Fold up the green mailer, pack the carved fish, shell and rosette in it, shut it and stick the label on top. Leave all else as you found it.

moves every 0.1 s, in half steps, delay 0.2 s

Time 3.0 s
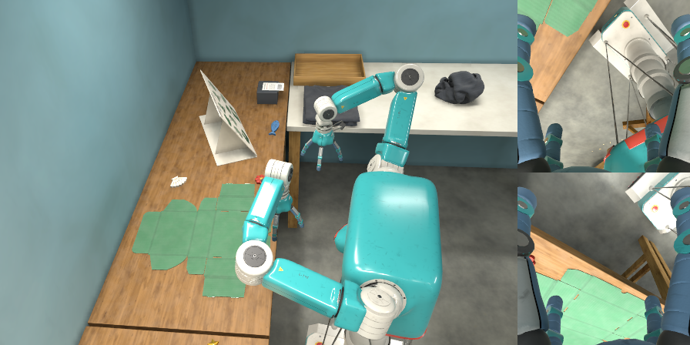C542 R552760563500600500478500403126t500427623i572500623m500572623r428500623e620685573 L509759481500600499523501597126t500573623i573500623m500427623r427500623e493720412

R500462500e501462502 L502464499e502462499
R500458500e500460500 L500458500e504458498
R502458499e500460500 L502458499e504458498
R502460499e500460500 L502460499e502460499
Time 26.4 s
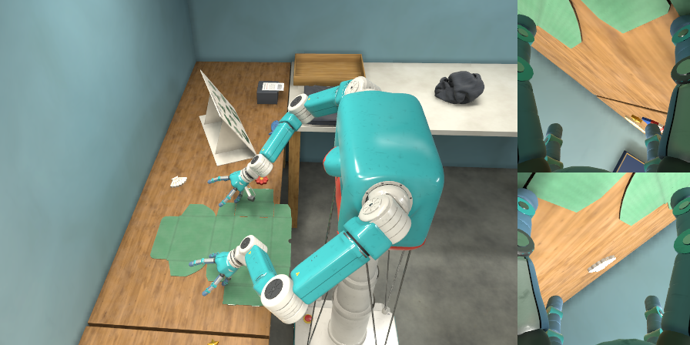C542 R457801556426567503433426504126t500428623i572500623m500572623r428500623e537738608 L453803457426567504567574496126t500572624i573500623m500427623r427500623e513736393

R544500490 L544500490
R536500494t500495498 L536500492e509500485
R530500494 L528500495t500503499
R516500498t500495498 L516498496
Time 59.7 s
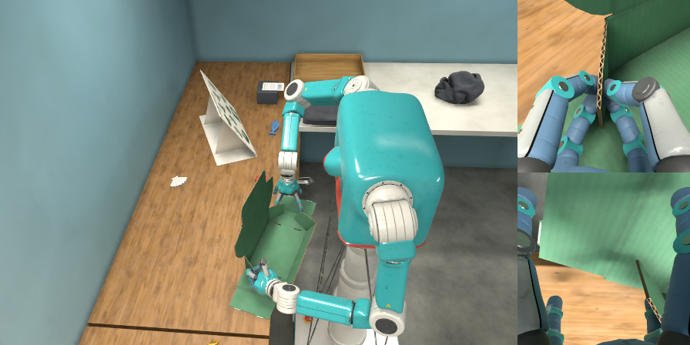C542 R519808546500600499428500431126t500427623i573500623m500572623r427500623e531726612 L487808465446542574542437566000t500505621i508500621m500492622r493500622e583771404

R495498467 L501508497
R495498478 L499510498498500501500
R496498486m500502499 L500516500499500503500
Rm500504499 L499522503500500504500
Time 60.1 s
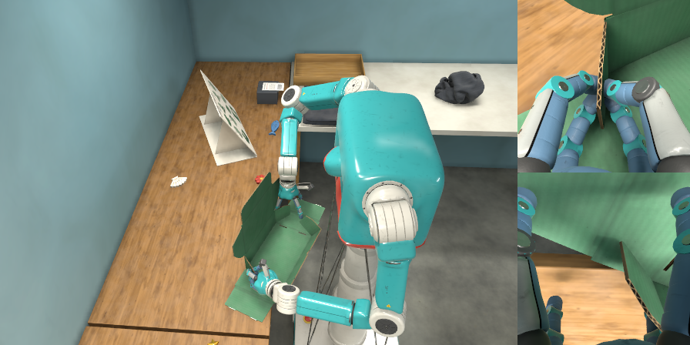C542 R518808540500600500427500431126t500427623i573500623m500570624r427500623e528728608 L487809464446541574542437565000t500505621i509500621m500492622r493500623e583771404

Rm500505498 L500528504500500504500
R497498497 L499532507498500505500
R498498510m500507497 L499532507
R497500525m500507497
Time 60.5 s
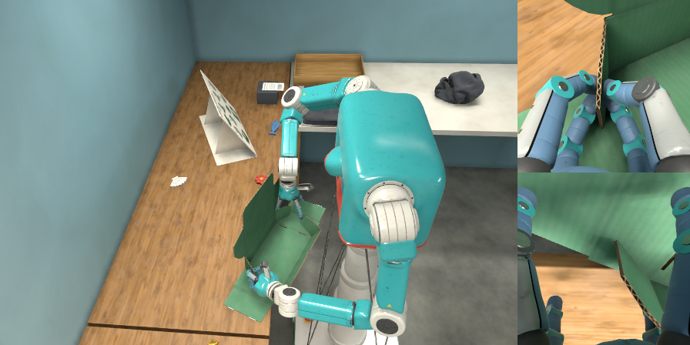C542 R519808540499600500427499432126t500428624i573500623m500569625r427500623e528729607 L488809464444536575546438564000t500505620i509500621m500492622r493500622e583771405

R497500545m500506497
R499498555
R498498538m500499501
Rm500497502
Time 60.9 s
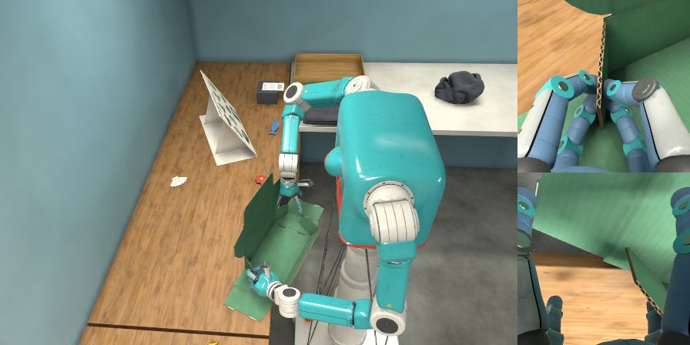C542 R519808548499600499428499431126t500428624i573500623m500576621r427500623e532725613 L487809465444535575546438564000t500505621i509500621m500492622r493500622e583771405

Rm500496502
Rm500497501
R500500500 L499530503
R515500489500508500500 L500524500492500492500
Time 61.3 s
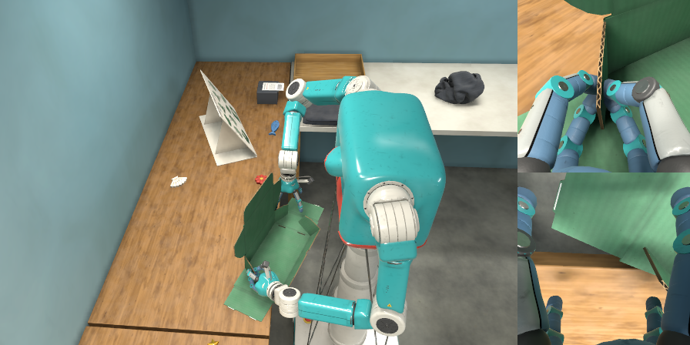C542 R519808549500600499428499431126t500427623i573500623m500573623r427500623e533725614 L487809465444535575546438564000t500505621i509500621m500492622r493500622e583771405

R534500477500516500500 L499516498492500490500
R540498472500518500500 L501510497494500490500
R542496470500518500500e503524486 L502504495494500492500
R535498470500516500500 L502502495495500493500e498498490
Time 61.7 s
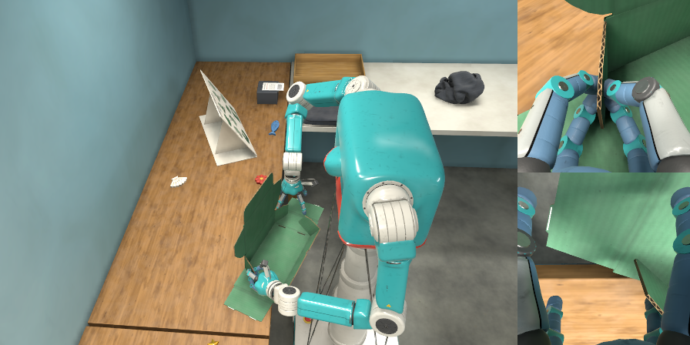C542 R525808546500600499422499438126t500427623i573500623m500573623r427500623e534729613 L487809465445539574544438565000t500505621i508500621m500492622r493500622e583771404

R527498471500510500500 L502502495496498495500
R516498470
R504498468500502500500
R492498464
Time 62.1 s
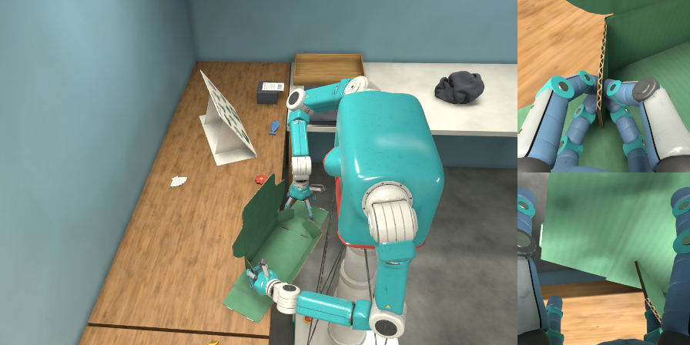C542 R531808539500600499417499445126t500427623i573500623m500572624r427500623e534734609 L488809464446542573542438566000t500505621i508500621m500492622r493500622e583771403

R486498460m500502499
R485498465
R489498474 L502510499498500501500
R492498486m500504498 L502516504499502503500
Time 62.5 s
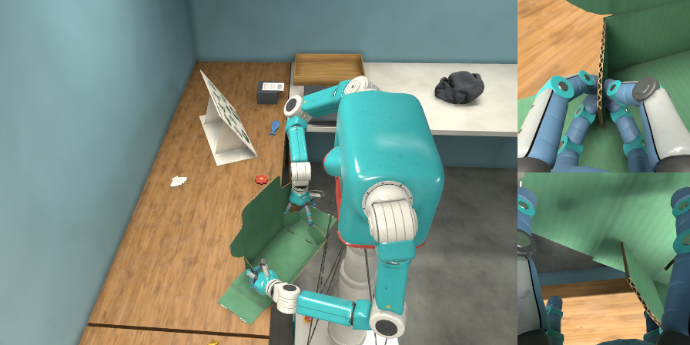C542 R529808532500600500416500446126t500428624i573500623m500570624r427500623e531737602 L487808464446542573542438567000t500505621i509500621m500492622r493500622e583771403

R494498492 L503524507502502504500
R495498493499498498500m500507497 L502530510502502504500
R495498498m500508497 L502532510500502504500
R498498510m500509496 L502532510
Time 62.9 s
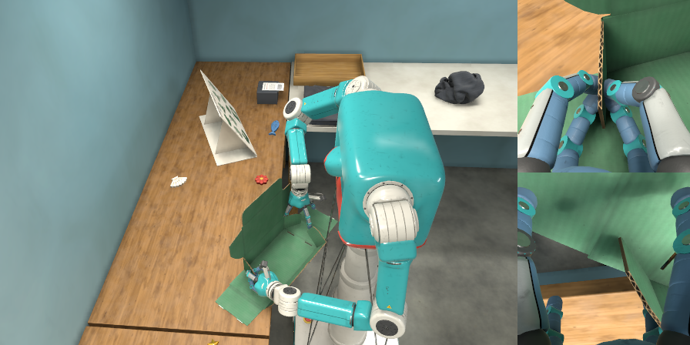C542 R529808530499600500416499446126t500428624i573500623m500568625r427500623e530737601 L487809464443537573544438565000t500505621i509500621m500492622r493500622e583771403

R503496527m500509496
R508496546m500507497
R512498556m500504498 L504532505
R508500540m500499501
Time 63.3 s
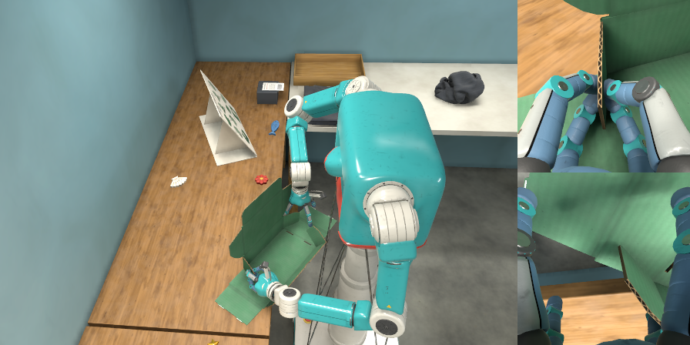C542 R530807536500600499416499445126t500428624i573500623m500576622r427500623e532735606 L487809464442535574545438565000t500505621i509500622m500492622r493500622e583771404

Rm500496502
hold
Rm500497501
R501498502
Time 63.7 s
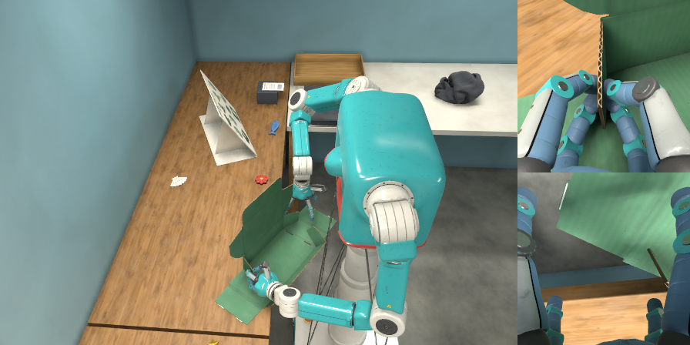C542 R531808541500600499416499445126t500427623i573500623m500575623r427500623e535733610 L487809464442535574545438565000t500505621i509500622m500492622r493500622e583771404

R515498515500508500500 L503532503
R531500528500518500500 L503532501
R538500530500520500500e533500527 L501532502494500496500
R539500521500518500500e528502521 L500532500
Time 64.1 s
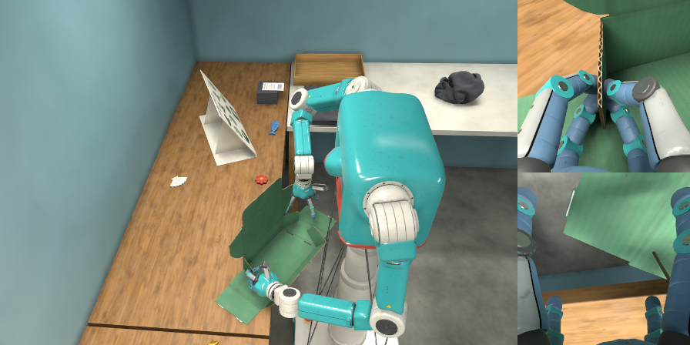C542 R535808544500600499413499451126t500427623i573500623m500573623r427500623e539734614 L487809464443535574545438564000t500505621i509500622m500492622r493500622e583771404

R539500501
R542498480500504500500
R539498469 L500532500494500496500
R528500464
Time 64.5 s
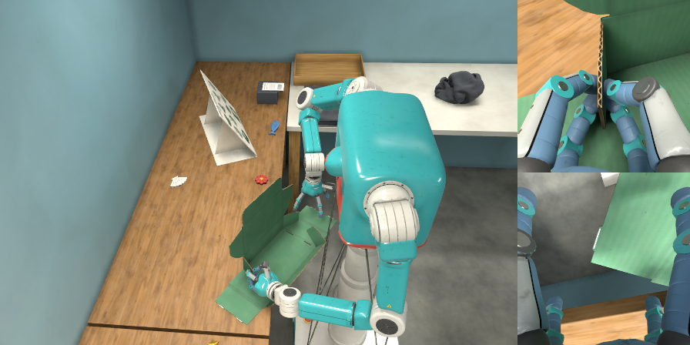C542 R545808544499600499409499458126t500427623i573500623m500573623r427500623e544737615 L487809464442535574545438565000t500505621i509500622m500492622r493500622e583771404

R504498464501498497500
R481498465499496498500
R466498464500494500500
R462500466500494500500
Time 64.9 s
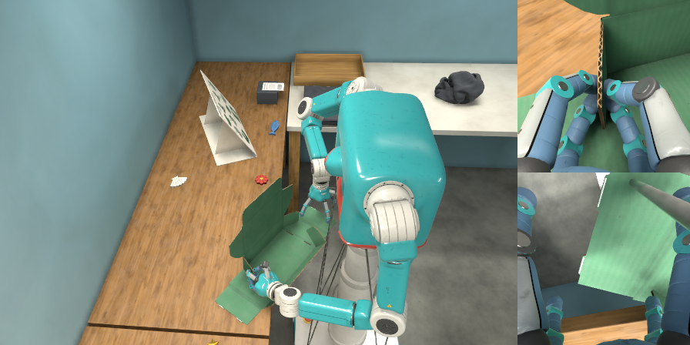C542 R547808536500600499410499457126t500427623i573500623m500573623r427500623e542742608 L487809464442535573545439565000t500505621i509500622m500492622r493500622e583771404

R461500473 L501528497
R461498484499498498500 L503522497
R464498491 L504518494
R466498497500498500500 L506512493
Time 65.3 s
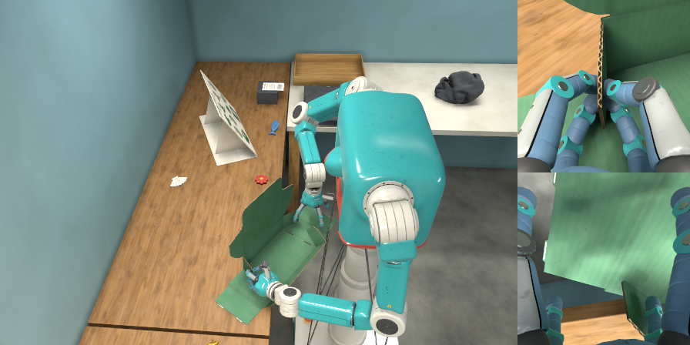C542 R540808531500600499411500455126t500427623i573500623m500573623r427500623e536743603 L487809464442536573545439565000t500505621i509500622m500492622r493500622e584771404

R473498503500496500500 L505510491
R476498510500494500500e488480507 L505510491497500497500
R473498518501492502500 L506510493
R471498525501488502500
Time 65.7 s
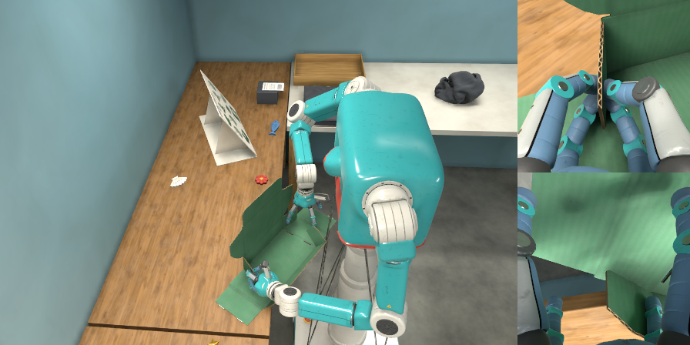C542 R533808531500600499412500452126t500427623i573500623m500573623r427500623e534740603 L487809464442537573544439566000t500505621i509500622m500492622r493500622e584771404

R468498528500486500500
R465498530500484500500
R458498530500482500500
R457500531500482500500
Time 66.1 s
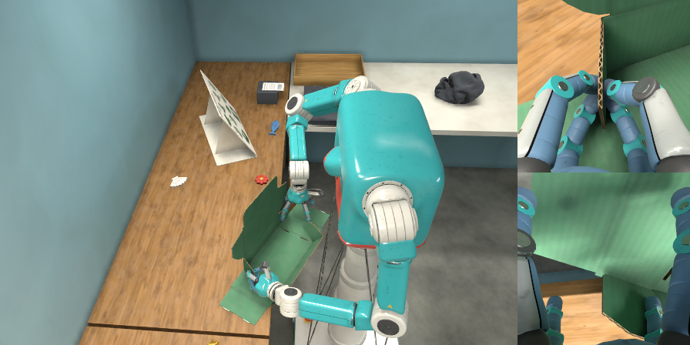C542 R526808537500600499418499443126t500427623i573500623m500573623r427500623e532734607 L487809463442537573544439566000t500505621i509500621m500492622r493500622e584770404

R456498529500482500500
R455498527500482500500
R452498526500482500500
R454498526500482500500
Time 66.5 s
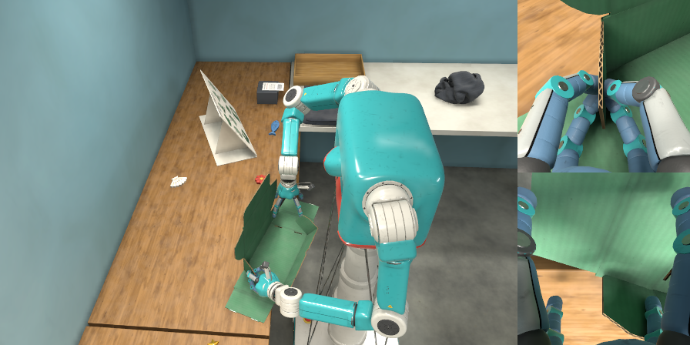C542 R516808543500600499427499431126t500427623i573500623m500573623r427500623e530728610 L487809463442537573544439566000t500505621i509500621m500492622r493500622e584770404

R454498524500482500500
R454500519500482500500
R457500516500484500500
R460498514500486500500
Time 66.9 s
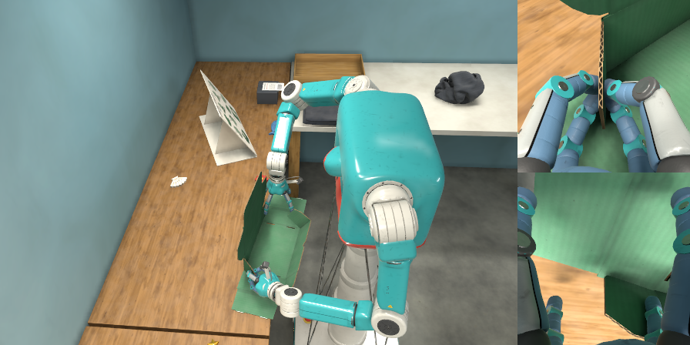C542 R506808548500600499438499421126t500427623i573500623m500573623r427500623e528723610 L487809463442537573544439566000t500505621i509500621m500492622r493500622e584770404

R464498513500486500500
R468498511500488500500e487486495
R473498507500492500500
R478498505500494500500 L500512500
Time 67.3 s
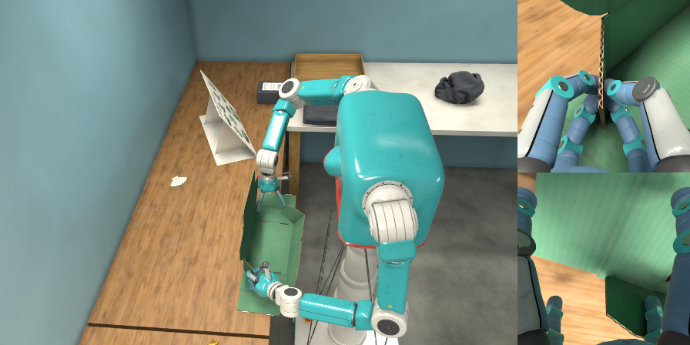C542 R498808551500600499447499415126t500427623i573500623m500573623r427500623e525720610 L487809463442537573544439566000t500505621i509500621m500492622r493500622e585770404

R488498503500496500500 L501516502
R494498502500498500500m500500501 L499522503
L498526505
L499532507
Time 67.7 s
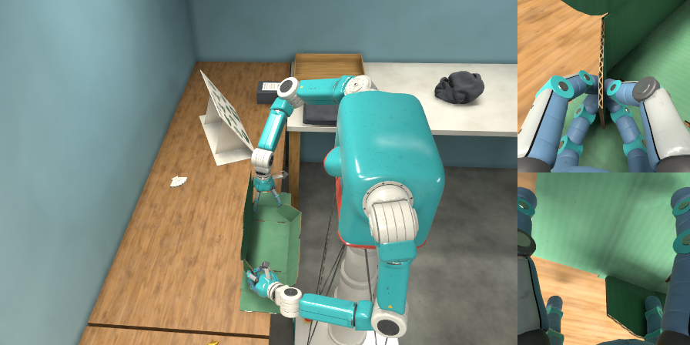C542 R495808552500600499450499413126t500427623i573500623m500573623r427500623e524720609 L487809463442536573544439566000t500505621i509500621m500492622r493500622e584771404

R496500500500500500500m500499500 L497532508
L498532505
hold
Rm500500499
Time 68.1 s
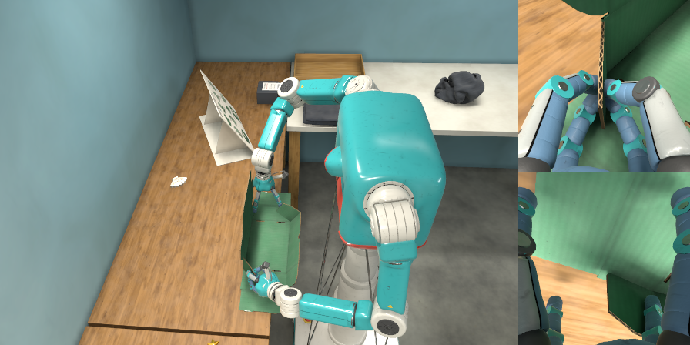C542 R495808552500600499450499413126t500428624i573500623m500572624r427500623e524720609 L487809463441535573545439565000t500505621i509500621m500492622r493500622e584771404

R499500503
R512500514m500501499
R528498530
R527498545500504500500
R519500555500506500500
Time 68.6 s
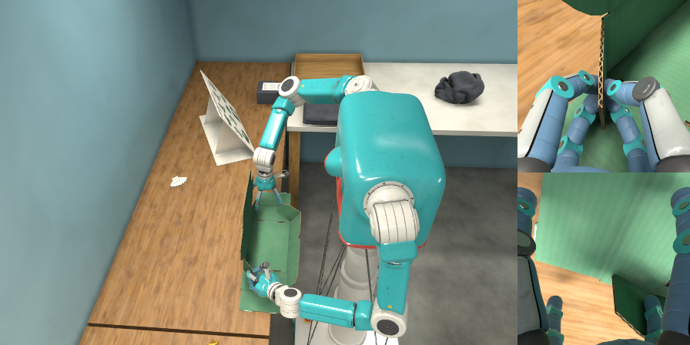C542 R499807555500600499450499413126t500428624i573500623m500572623r427500623e527719612 L487809463442535573545439565000t500505621i509500621m500492622r493500622e584771404

R506500556499506498500
R494500552499506498500
R472500538
R453500522
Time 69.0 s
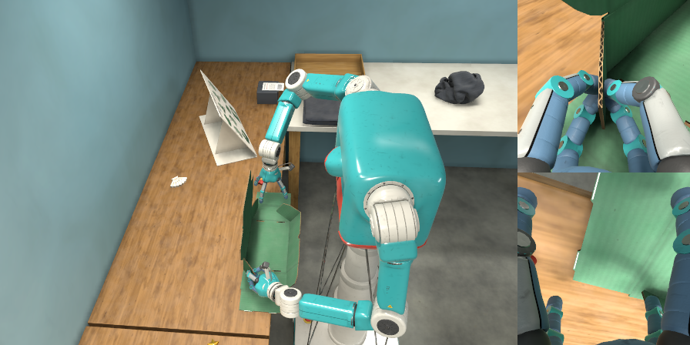C542 R501807567500600499446499416126t500428624i573500623m500572623r427500623e533716620 L487809464442535573545439565000t500505621i509500621m500492622r493500622e584771404

R441500509
R444500502
R460500486
R476500473
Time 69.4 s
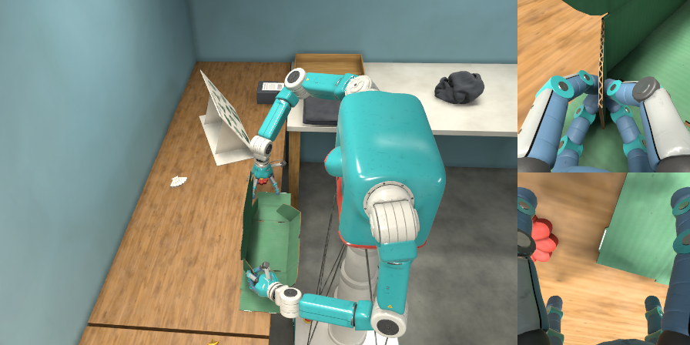C542 R491808570500600499446499416126t500428624i573500623m500572623r427500623e530716617 L487809464442535573545439565000t500505621i509500621m500492622r493500622e584771404

R494500470
R510500472
R525500481e497498497
R534502488
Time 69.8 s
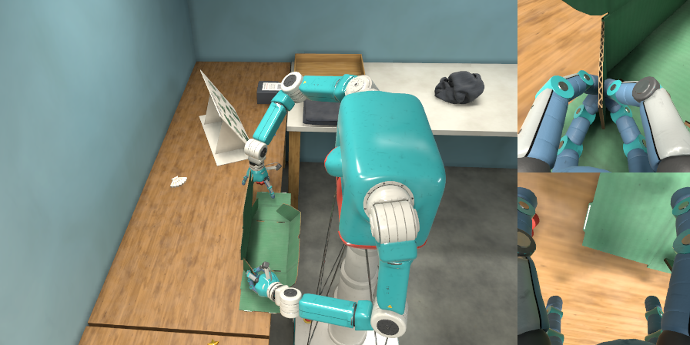C542 R490807564500600499446499416126t500428624i573500623m500572623r427500623e527717613 L487809464442535573545439565000t500505621i509500621m500492622r493500622e584771404

R536500487500502500500
R534500484500504500500
R529500481500504500500
R525500477499504498500
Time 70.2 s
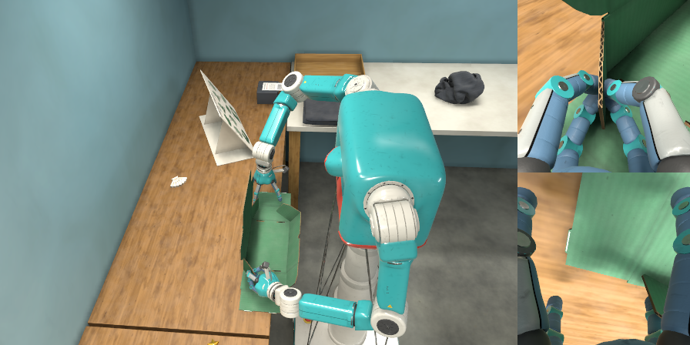C542 R498807560499600499445499417126t500428624i573500623m500572623r427500623e529717615 L487809464442535573545439565000t500505621i509500621m500492622r493500622e584771404

R519500473
R512500471
R507500471500500500500m500501500
R506500472m500502500
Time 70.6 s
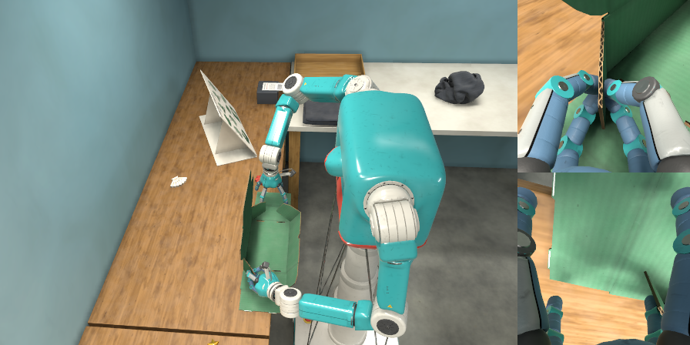C542 R503807555500600499443499418126t500428624i573500623m500571623r427500623e528719613 L487809464442535573545439565000t500505621i509500621m500492622r493500622e584771404

R501500482
Rm500505499
Rm500506498
Rm500507497
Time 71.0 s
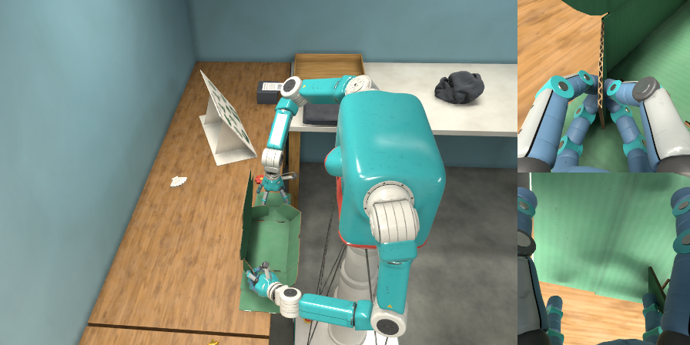C542 R504807551499600499442499418126t500428624i573500623m500569625r427500623e527721612 L487809464442535573545439565000t500505621i509500621m500492622r493500622e584771404

Rm500508497
R498502494m500509496 L501526502494500492500
R497502493m500508496 L499518498495500489500
R497500493499500498500m500507496 L500512496495500489500
R499498492 L501506493496500491500
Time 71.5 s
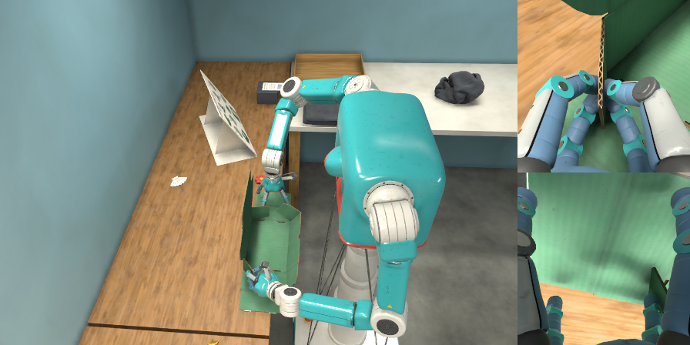C542 R504808551500600499443499418126t500428624i573500623m500572624r427500623e527721611 L487809464442537573543438566000t500505621i509500621m500492622r493500622e584771404

R499498487 L501504493497500493500
R501498482 L502502495498500494500
R502498478
R500498478m500502499
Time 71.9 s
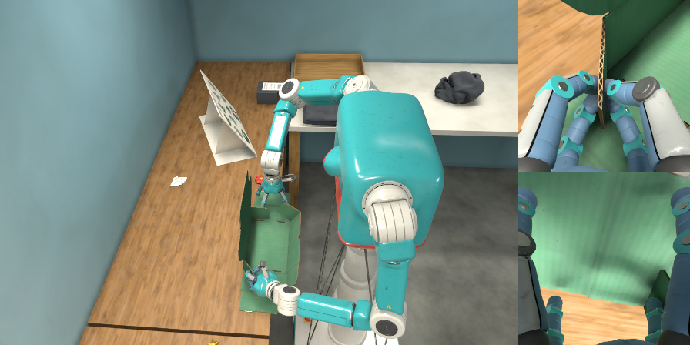C542 R504808548500600499442499418126t500428624i573500623m500575622r427500623e526722609 L487809463444541572540437567000t500505621i509500621m500492622r493500622e583770403

R500498485 L504506498
R501498491m500501500 L502510499498500501500
R500498496 L503516501499500503500
Rm500500499 L501522502498500505500
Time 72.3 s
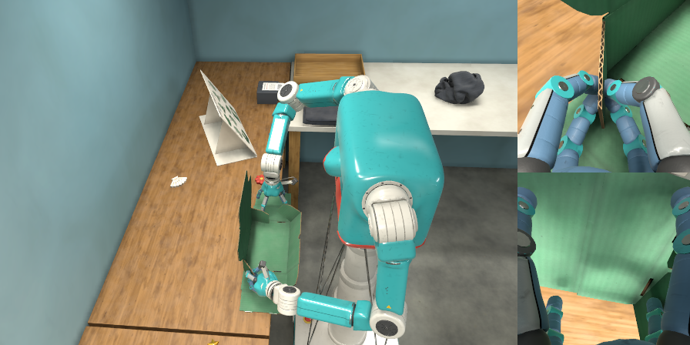C542 R504808545500600499442499418126t500428623i573500623m500575622r427500623e525723607 L487809463444540572540437567000t500505621i509500621m500492622r493500622e584770403

Rm500500499 L498528505498500505500
R499500503 L497532508497500503500
R495500513500500500500m500501500 L498532505
R492500527m500501500
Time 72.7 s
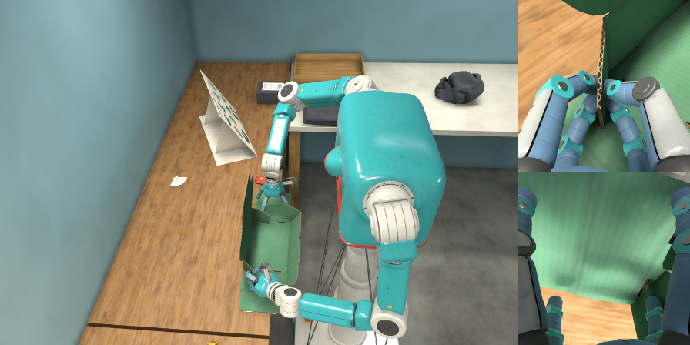C542 R505808544500600499442499418126t500427623i573500623m500573622r427500623e525723607 L487809463441536572544439566000t500505621i509500621m500492622r493500622e584770404

R489500541m500499501
R489500546
R492500532
hold
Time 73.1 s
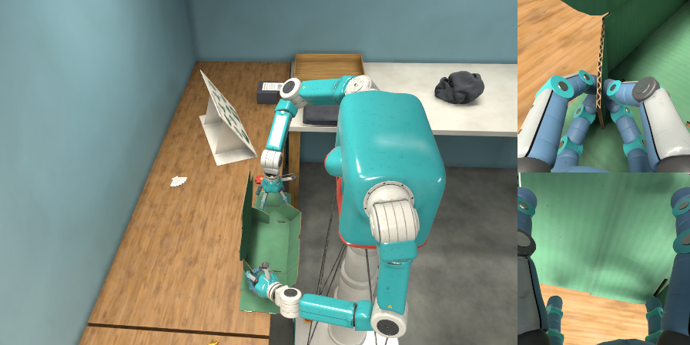C542 R503808552500600499442499418126t500427623i573500623m500574623r427500623e528721612 L487809463441536572544439566000t500505621i509500621m500492622r493500622e584771404

hold
hold
R539480505495524515500t500508500i492500500m500491501r509500500
R581462507489544531500t500512500i488500500m500487501r512500500
R598468507486540540500i489500499r510500499
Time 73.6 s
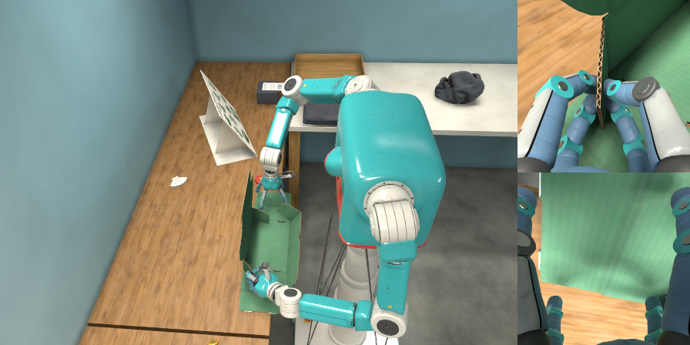C542 R504807554498600499441498420126t500428624i572500623m500573623r427500623e531720616 L487809463441536573544439566000t500505621i509500621m500492622r493500622e584771404

R596486501488530544500t500508499i490500499m500490499r510500499
R585504495486520545500t500506499i490500499m500491499r510500499
R576516494488510544500t500505500i495500500m500497499r505500500e604556515
R569524495491504545500t500506500i496500500m500496500r504500500e604554504
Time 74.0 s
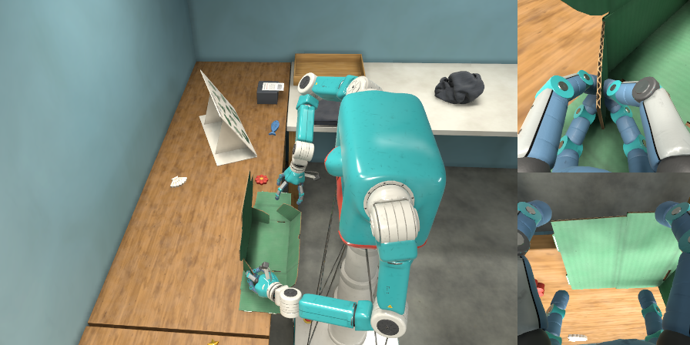C542 R525802554467594494426470440103t500441623i557500623m500558624r442500623e554729626 L487809463441536573544439566000t500505621i509500621m500492622r493500622e584771404

R555538492490500548500t500502501i488500500m500488500r512500500e601554493
R537554491491500547500t500498500i498500500m500498500r502500500e588554483
R516564491494498542500t500501500i499500500m500499500r501500500e564554471
R497570493493498535500i504500500m500503500r496500500e539552464
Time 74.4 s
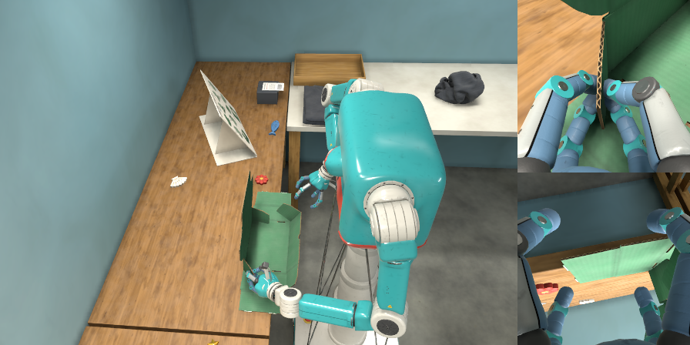C542 R539809553437577489439442447089t500446624i548500623m500549623r451500623e575740625 L487809463441536572544439566000t500505621i509500621m500492622r493500622e583770404

R482570494494498528500t500503500m500502500e519546462
R477564497497498519500e504538462
R472554501498500510500
R470546502500500504500
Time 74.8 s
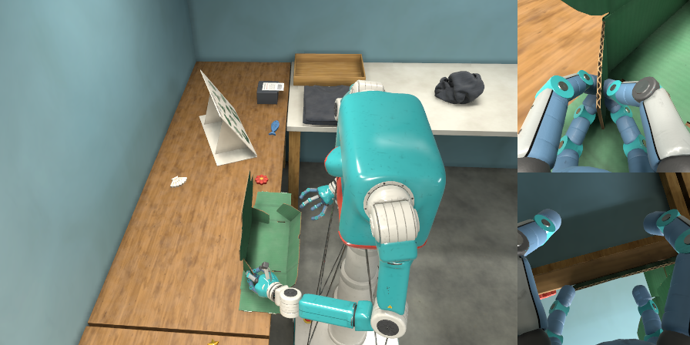C542 R538824552420558485456426449090t500448623i551500623m500551623r449500623e580751617 L487809463441536572544439566000t500505621i509500621m500492622r493500622e584771404

R477528503
hold
hold
R496500502
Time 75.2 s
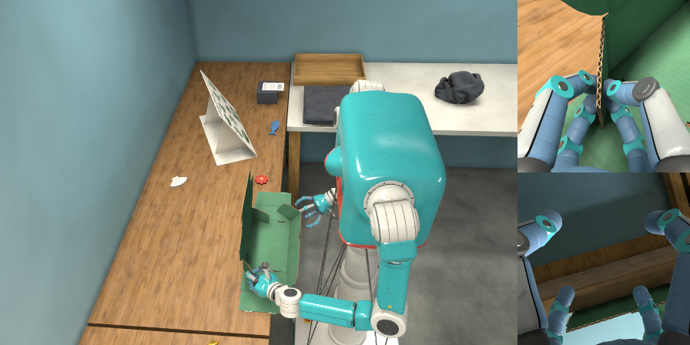C542 R534832552418555485459424449090t500448624i551500623m500552623r449500623e579754613 L487809463441536573544439566000t500505621i509500621m500492622r493500622e584770404

hold
R494500500
R477498503
R458496504
R453494507500498500500
